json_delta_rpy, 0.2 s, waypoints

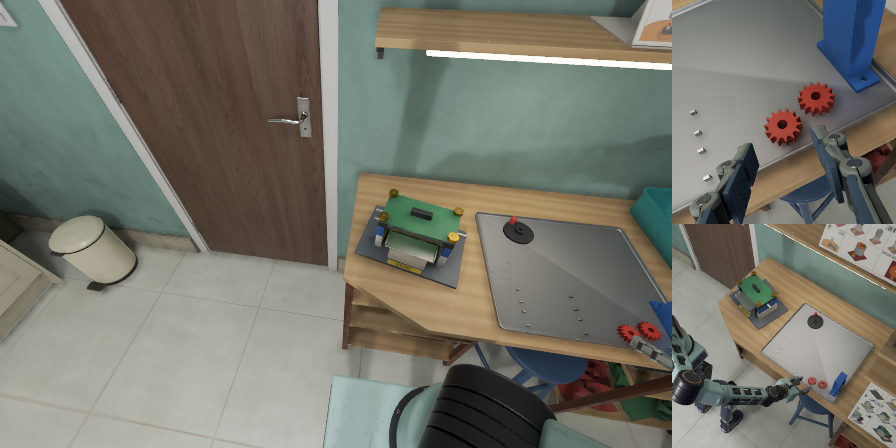R 281 -540 73, 69 -17 -70, -24 -97 0, 53. Base. Camera -4 146 737, 63 9 -77, 14 -99 0

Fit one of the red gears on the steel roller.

{"arm": {"position": {"x": 3.1, "y": -0.6, "z": -3.0}, "rotation": {"roll": 0.0, "pitch": 0.0, "yaw": -0.1}}}
